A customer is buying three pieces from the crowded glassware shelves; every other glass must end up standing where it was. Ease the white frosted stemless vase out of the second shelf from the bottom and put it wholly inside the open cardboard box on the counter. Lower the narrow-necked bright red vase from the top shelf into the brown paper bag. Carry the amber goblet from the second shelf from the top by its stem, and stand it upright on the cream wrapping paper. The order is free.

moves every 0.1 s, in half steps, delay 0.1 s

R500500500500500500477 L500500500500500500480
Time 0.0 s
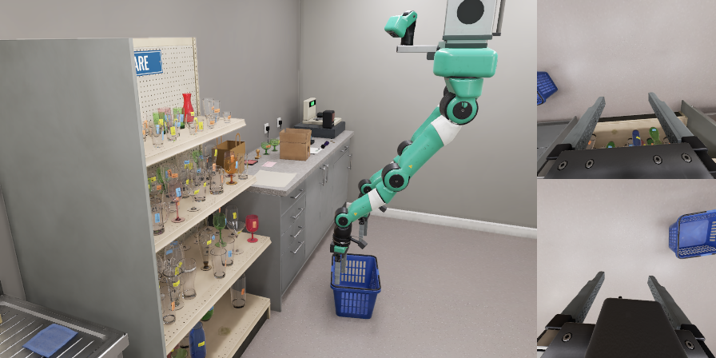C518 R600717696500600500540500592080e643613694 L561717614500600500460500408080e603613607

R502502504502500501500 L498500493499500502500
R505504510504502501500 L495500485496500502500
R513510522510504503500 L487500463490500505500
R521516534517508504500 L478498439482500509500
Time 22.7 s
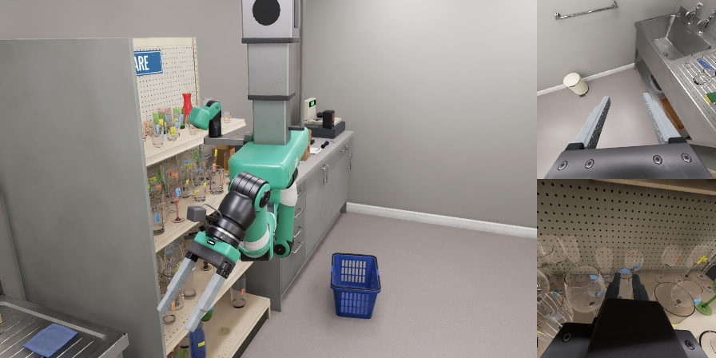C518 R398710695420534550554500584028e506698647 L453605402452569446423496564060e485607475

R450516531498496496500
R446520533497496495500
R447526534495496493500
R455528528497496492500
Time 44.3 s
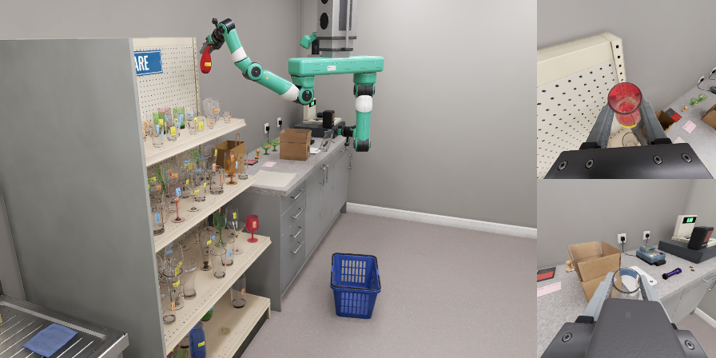C518 R592647958439519577579510561046e627642851 L414511821450545573582499557038e474533786

R520404588493474484500 L525518634503530503500
R533404581490478478500 L516542635502526501500
R548400570488482474500 L514560635502526501500
R559400561486486473500 L511568635500524500500
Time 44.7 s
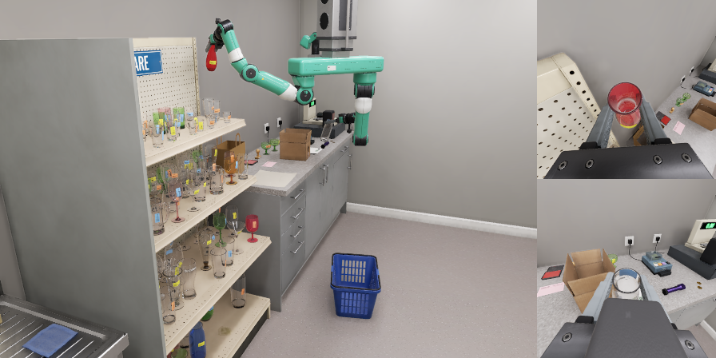C518 R594632973429528565569506572046e630639878 L418512842462543582591500542038e469538797

R569398548485492471500 L511572635500526500500
R575402538484496473500 L511574635500526500500
R573412525485500474500 L511576633500524500500
R565426516487502478500 L512578628498524499500
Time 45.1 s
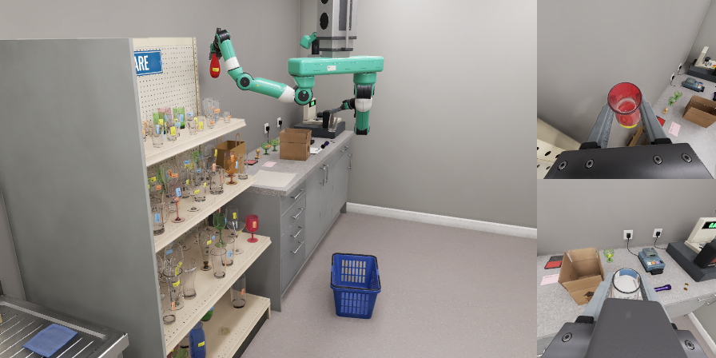C518 R604617981431544557565502576046e637627901 L420523864473543586596500529038e463549810

R549444507490504484500 L515586618497522500500
R533462504493504489500 L518594605496520499500
R519478503 L523610588493518499500
L528622572488516498500
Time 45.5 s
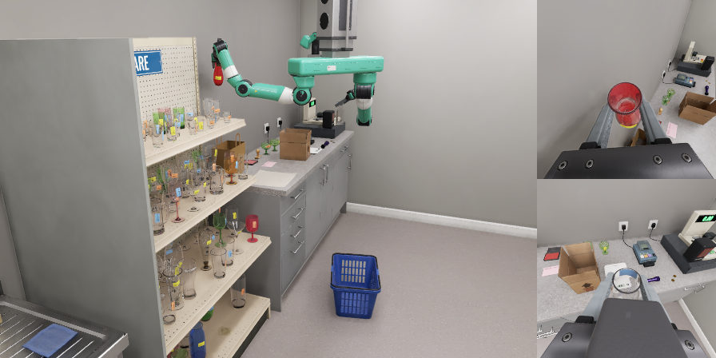C518 R612607983437555555566500575046e642617911 L422537883484544588598500517038e462560823

L532632558486516498500
R500498500 L535640548484514500500
L536642544484514500500
L536644541484514500500
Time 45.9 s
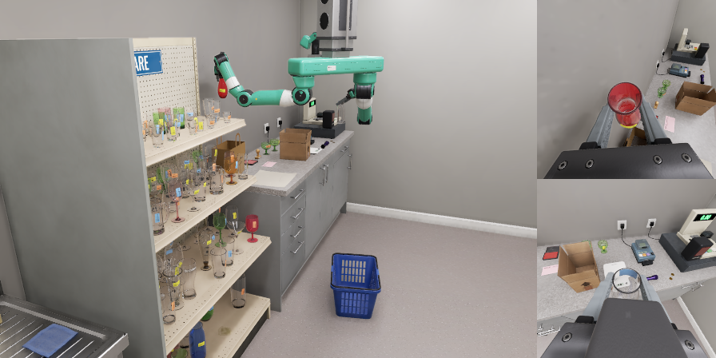C518 R614605983438556555566500575046e643616912 L426557894492550586600500509038e463575832

L534642540486514498500
L533638539486512498500
L530622533486510498500
L526602528488510498500
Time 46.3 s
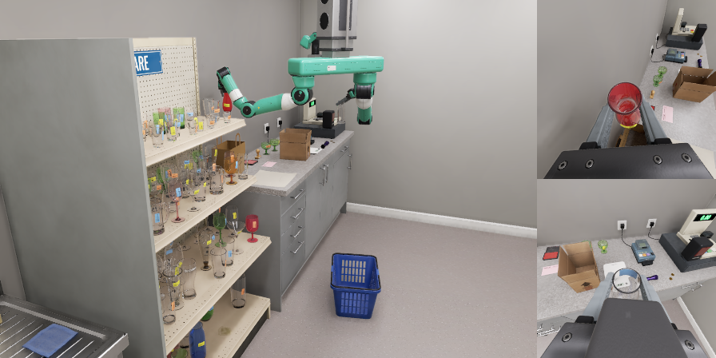C518 R614605983438556555566500575046e643616912 L432580901498557582600501501038e468590837

L519574521490508499500
L512552513
L508528509
hold
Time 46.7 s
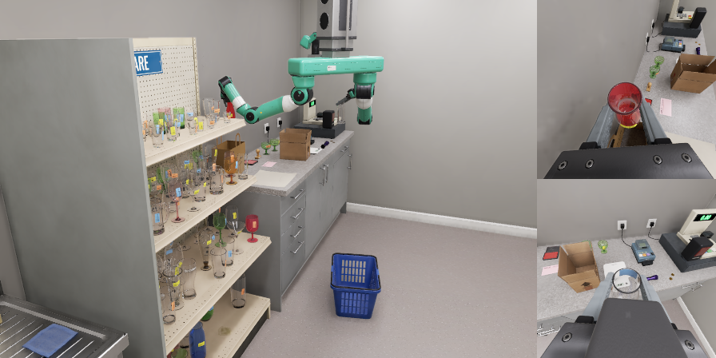C518 R614605983438556555566500575046e643616912 L435594905502562578600500497038e472597839

hold
hold
L500506497500502500500
L501518496498506499500
